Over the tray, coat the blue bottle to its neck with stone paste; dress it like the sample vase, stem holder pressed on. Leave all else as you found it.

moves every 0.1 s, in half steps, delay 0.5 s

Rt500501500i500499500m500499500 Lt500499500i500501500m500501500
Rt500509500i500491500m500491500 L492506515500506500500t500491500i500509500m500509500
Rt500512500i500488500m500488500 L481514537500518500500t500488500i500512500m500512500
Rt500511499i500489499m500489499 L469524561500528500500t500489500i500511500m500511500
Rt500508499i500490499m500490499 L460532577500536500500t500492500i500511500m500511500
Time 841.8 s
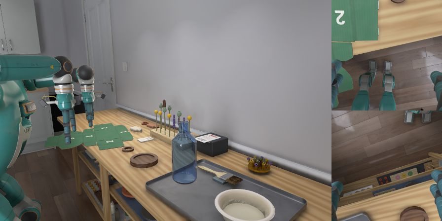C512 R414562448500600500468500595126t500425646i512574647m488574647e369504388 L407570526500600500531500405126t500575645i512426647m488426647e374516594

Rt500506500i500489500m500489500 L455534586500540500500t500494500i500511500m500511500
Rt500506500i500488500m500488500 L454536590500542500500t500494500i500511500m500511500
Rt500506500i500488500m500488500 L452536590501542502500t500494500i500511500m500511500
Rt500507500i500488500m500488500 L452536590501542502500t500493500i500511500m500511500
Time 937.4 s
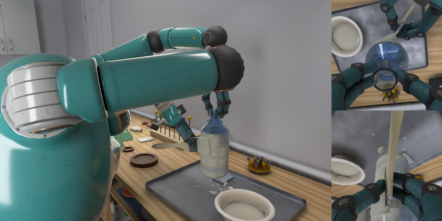C512 R521569432554584502501497600001t500492645i512512647m488510646e529505369 L540543434500600500458500591026t500521645i512479646m488478646e493480493

hold
hold
hold
hold
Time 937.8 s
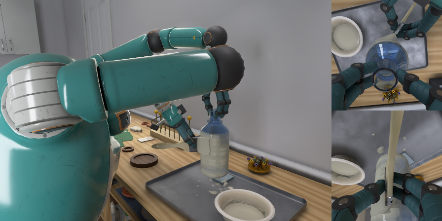C512 R521569432554584502501497600001t500492645i512512647m488510646e529505369 L540543434500600500458500591026t500521645i512479646m488478646e493480493

hold
hold
hold
hold
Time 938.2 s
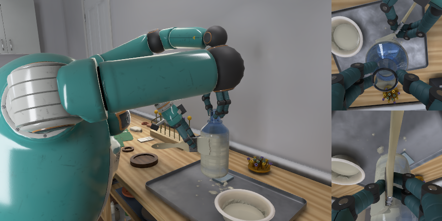C512 R521569432554584502501497600001t500492645i512512647m488510646e529505369 L540543434500600500458500591026t500521645i512479646m488478646e493480493

Ri500473485m500479490
hold
hold
hold
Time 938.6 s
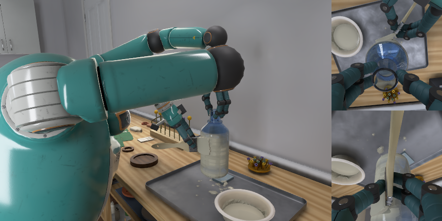C512 R521569432554584502501497600001t500492645i512512647m488510646e529505369 L540543434500600500458500591026t500521645i512479646m488478646e493480493

hold
hold
hold
hold
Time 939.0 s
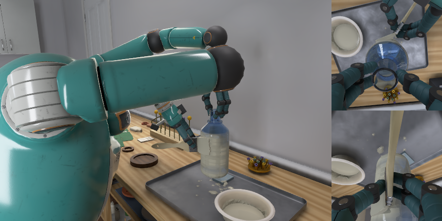C512 R521569432554584502501497600001t500492645i512512647m488510646e529505369 L540543434500600500458500591026t500521645i512479646m488478646e493480493

hold
hold
hold
hold
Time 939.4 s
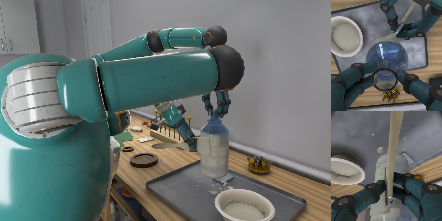C512 R521569432554584502501497600001t500492645i512512647m488510646e529505369 L540543434500600500458500591026t500521645i512479646m488478646e493480493

R500498473501500502500
R502502447504498509500
R512516433508500527500
R519532428512502546500 L498498500500508502500
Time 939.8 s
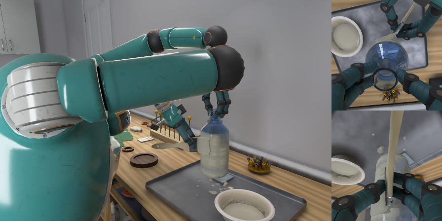C512 R521569432554584502501497600001t500492645i512512647m488510646e529505369 L540543434500600500458500591026t500521645i512479646m488478646e493480493

R523538429512502556500 L500498500500544502500
R526538432511500560500 L502496500500584500500
R530528433513500560500 L500496500500602500500
R537518431513500558500 L498496500500608500500
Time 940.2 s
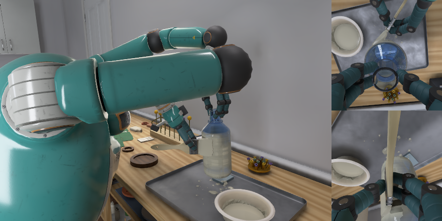C512 R521569425549587504501495600001t500493645i512511646m488511647e531505363 L540543434501600500458500591026t500521646i512479646m488478646e493480493

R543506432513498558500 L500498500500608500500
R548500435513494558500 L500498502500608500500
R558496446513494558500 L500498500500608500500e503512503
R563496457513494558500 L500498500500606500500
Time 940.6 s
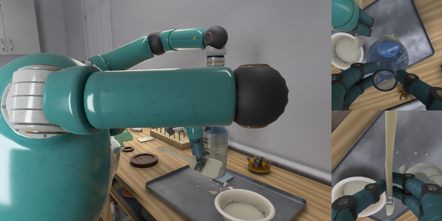C512 R526577410510599511506488599001t500493645i512511646m488511647e533514334 L540543434500600500499500600026t500521646i512479646m488478646e494482493

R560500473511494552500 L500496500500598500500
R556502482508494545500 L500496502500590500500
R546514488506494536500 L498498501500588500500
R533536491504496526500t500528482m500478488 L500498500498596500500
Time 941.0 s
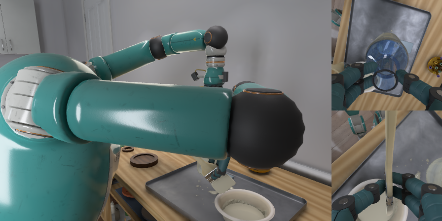C512 R535578396468593521511482598001t500493645i512511646m488511647e528520315 L540543434499600500571500571026t500521646i512479646m488478646e495486494

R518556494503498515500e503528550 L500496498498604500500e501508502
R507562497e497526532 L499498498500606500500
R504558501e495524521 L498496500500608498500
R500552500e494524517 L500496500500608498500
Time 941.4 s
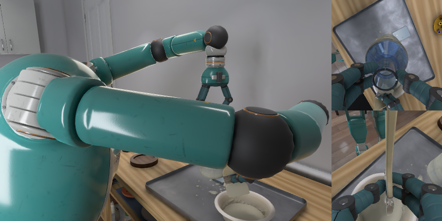C512 R547578390436573525515479597001t500493645i512511646m488511647e530528323 L540543434499600501600501507026t500521646i512479646m488478646e496489495

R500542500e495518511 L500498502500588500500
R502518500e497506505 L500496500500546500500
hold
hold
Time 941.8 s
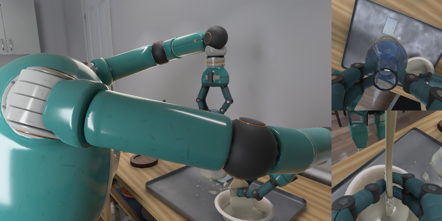C512 R550589389429565526515479597001t500493645i512511646m488511646e531534334 L540543434500600500577500436026t500521646i512479646m488478646e497492495

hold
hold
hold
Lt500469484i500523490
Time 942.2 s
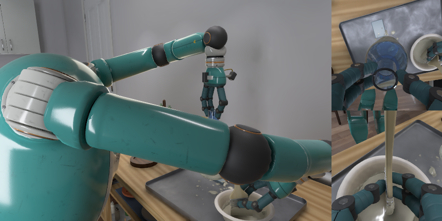C512 R550596389429566525515479597001t500493645i512511646m488511646e530538338 L540543434500600500536500407026t500521646i512479646m488478646e497494495

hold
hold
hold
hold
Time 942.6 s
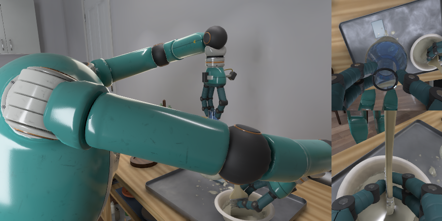C512 R550596389429566525515479597001t500493645i512511646m488511646e530538338 L540543434500600500536500407026t500521646i512479646m488478646e497494495

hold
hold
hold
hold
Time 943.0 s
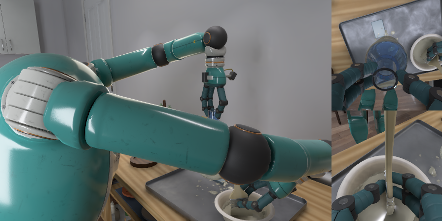C512 R550596389429566525515479597001t500493645i512511646m488511646e530538338 L540543434500600500537500407026t500521645i512479646m488478646e497494495

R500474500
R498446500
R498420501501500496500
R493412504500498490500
